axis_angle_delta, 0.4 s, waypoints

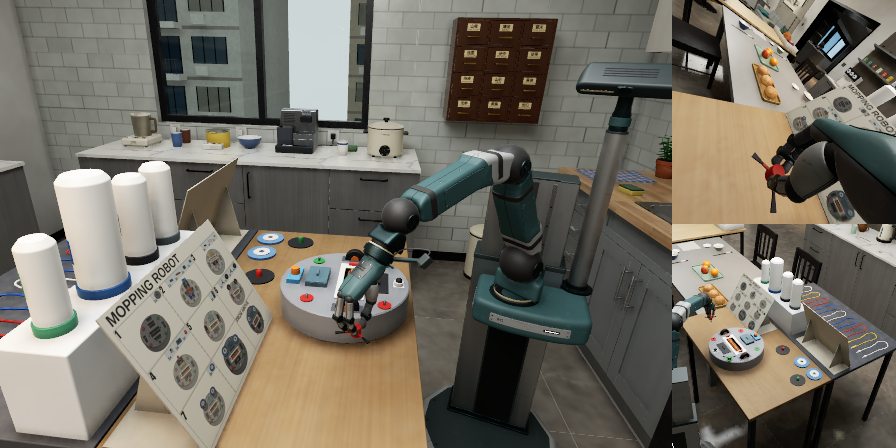R 595 -305 993, 1 0 -100, 86 -52 1, 12, tips 15 32 124, 25 59 125, 6 59 125. Base. Camera 1269 -71 1495, -86 -36 -37, -40 92 2

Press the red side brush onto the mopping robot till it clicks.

position: -14.5 0.4 1.3; rotation: 0.00 0.06 -1.00 8.0; gripper: 0.1; thumb: 0.2 2.3 -0.9; index: -0.3 -1.1 -0.4; middle: -0.1 -1.2 -0.6
base: 0.0 0.0 0.0
